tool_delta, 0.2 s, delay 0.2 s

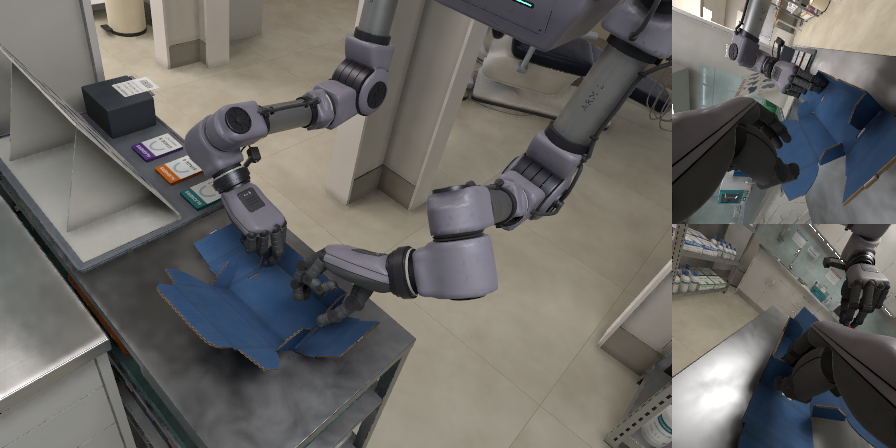R -24 665 608, 14 97 -19, 74 -23 -64, 0, tips 15 40 123, 21 52 125, 5 54 125, -12 43 55, -28 40 51. L 53 562 429, -52 81 -25, 64 18 -75, 31, tips 15 -24 124, 22 -70 125, 5 -70 125, -11 -40 66, -27 -37 60. Base. Camera 697, 10 68 73, 99 -15 0

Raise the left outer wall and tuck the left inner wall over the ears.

R501500502500500500500t502511496i499490496m500495498r500500500l500500500 L524489537500501500500t500500500i500500500m500500500r500500500l500500500 B500500500
